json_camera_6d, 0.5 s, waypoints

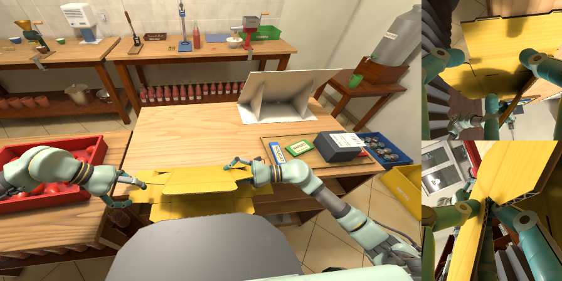R 58 125 578, -96 7 26, 6 100 -5, 11, tips 0 -21 143, 5 -9 145, -4 -8 145. L -263 169 545, 55 48 69, -46 -52 72, 67, tips 0 42 147, 36 -21 147, -36 -21 146. Base. Camera 1415, 0 -68 -73
{"right": {"position": [0.058, 0.125, 0.578], "rotation": [0.260, 0.033, 0.965, 0.063, 0.997, -0.051], "gripper": 0.011, "thumb": [0.000, -0.021, 0.143], "index": [0.005, -0.009, 0.145], "middle": [-0.004, -0.008, 0.145]}, "left": {"position": [-0.263, 0.169, 0.545], "rotation": [-0.702, 0.709, 0.066, -0.456, -0.519, 0.723], "gripper": 0.067, "thumb": [0.000, 0.042, 0.147], "index": [0.036, -0.021, 0.147], "middle": [-0.036, -0.021, 0.146]}, "base": [0.000, 0.000, 0.000]}

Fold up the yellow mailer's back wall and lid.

{"right": {"position": [0.058, 0.116, 0.580], "rotation": [0.269, 0.138, 0.953, 0.065, 0.985, -0.161], "gripper": 0.039, "thumb": [0.000, 0.001, 0.131], "index": [-0.035, -0.020, 0.107], "middle": [0.035, -0.021, 0.107]}, "left": {"position": [-0.262, 0.170, 0.546], "rotation": [-0.706, 0.705, 0.066, -0.453, -0.521, 0.723], "gripper": 0.053, "thumb": [0.000, 0.036, 0.146], "index": [0.029, -0.017, 0.146], "middle": [-0.030, -0.018, 0.146]}, "base": [0.000, 0.000, 0.000]}
